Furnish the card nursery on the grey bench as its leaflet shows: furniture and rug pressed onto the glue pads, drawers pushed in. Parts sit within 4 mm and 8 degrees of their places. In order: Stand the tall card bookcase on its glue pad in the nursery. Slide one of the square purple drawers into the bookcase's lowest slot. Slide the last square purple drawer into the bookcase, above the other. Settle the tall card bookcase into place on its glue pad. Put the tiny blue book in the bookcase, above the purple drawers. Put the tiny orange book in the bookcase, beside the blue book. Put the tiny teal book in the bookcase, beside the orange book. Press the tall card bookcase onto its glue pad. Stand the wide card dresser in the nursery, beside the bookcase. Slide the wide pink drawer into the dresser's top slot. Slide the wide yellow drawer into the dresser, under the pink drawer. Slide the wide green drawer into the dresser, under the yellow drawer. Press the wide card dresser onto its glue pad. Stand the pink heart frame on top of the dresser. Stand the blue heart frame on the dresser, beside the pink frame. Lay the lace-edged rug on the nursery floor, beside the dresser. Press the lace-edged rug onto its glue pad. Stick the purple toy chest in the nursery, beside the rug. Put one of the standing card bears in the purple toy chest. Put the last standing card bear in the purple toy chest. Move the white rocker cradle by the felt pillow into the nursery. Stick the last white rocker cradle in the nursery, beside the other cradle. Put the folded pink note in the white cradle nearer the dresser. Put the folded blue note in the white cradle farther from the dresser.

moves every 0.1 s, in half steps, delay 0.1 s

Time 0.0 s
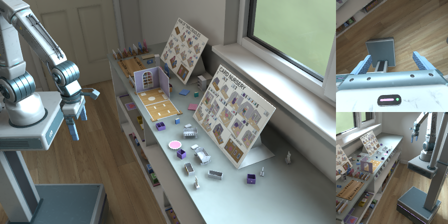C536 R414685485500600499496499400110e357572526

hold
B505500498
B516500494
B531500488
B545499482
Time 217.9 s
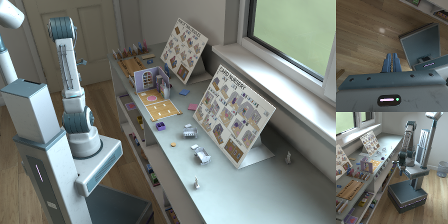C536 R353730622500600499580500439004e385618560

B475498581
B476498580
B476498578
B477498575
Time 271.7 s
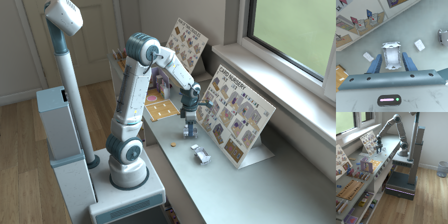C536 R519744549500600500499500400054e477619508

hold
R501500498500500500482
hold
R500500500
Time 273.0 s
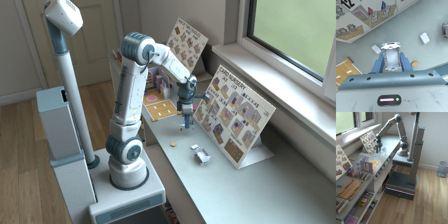C536 R512736560500600500502500400040e472618510

R450500591502482501500
R452500588502480501500
R460500572502484501500
R466502559502486501500
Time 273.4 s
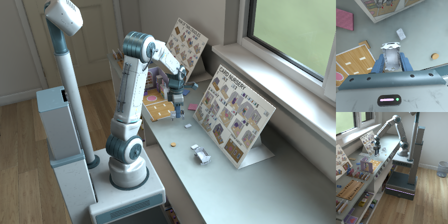C536 R502736579500600500515500401040e473621519

R465502563502484501500
R459502574502484501500
R454506584502482501500
R451506590502482501500
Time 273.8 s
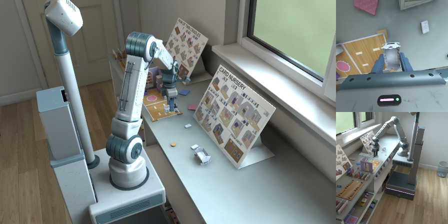C536 R493736594499600501526501404040e473625528

R449508589500486500500
R453510582500490500500
R464510565502494501500
R476508544
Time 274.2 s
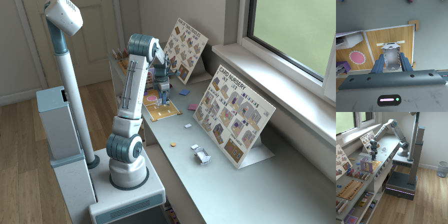C536 R483738612499600500536501407040e472632540

R487504522
hold
hold
hold
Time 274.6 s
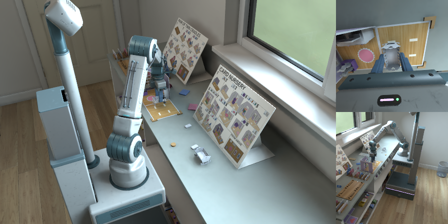C536 R480739616498600501536502407040e472633542

R502514501498498499500
R501526498
R501526498
R501516498
